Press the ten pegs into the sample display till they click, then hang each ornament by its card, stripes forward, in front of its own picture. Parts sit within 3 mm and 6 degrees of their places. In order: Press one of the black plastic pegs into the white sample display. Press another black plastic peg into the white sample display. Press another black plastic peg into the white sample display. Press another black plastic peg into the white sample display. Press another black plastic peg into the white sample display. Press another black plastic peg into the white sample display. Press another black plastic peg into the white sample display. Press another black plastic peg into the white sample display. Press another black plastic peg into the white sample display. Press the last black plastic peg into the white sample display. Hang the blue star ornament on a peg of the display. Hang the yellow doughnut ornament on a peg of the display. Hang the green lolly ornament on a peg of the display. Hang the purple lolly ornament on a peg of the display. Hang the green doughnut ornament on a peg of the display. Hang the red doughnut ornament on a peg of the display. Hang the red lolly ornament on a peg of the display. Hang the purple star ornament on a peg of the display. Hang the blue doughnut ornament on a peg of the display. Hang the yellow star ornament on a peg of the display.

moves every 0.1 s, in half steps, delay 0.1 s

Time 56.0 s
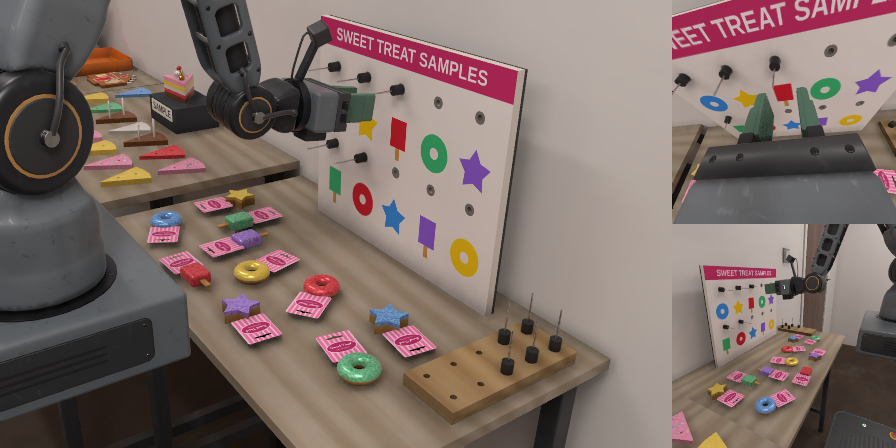C525 R508570498578520559560501420031e448482440

R519530417475508531500
R533532419473510530500
R541534425474510528500
R547534427474508528500
R552534431473508530500
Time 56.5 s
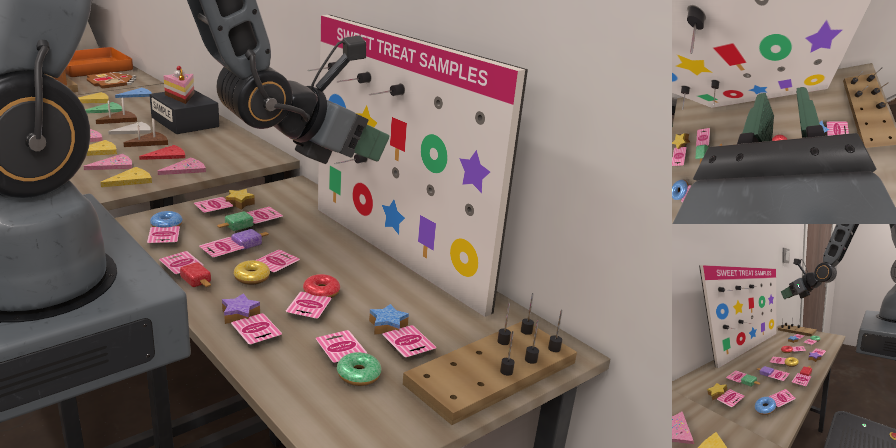C525 R515579477572552545555498416031e448478428

R552532434473508530500
R552532437473506530500
R555534439473504530500
R557534441475504531500
R558538439476502532500
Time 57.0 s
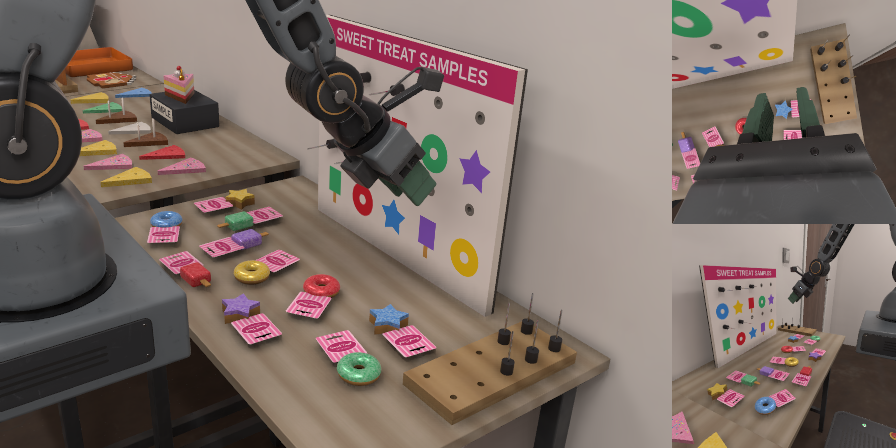C525 R529588460556579526552491415031e457481425

R559540438478498533500
R561542436482498534500
R562544437484498536500
R558550442485498537500
R559558445485498537500
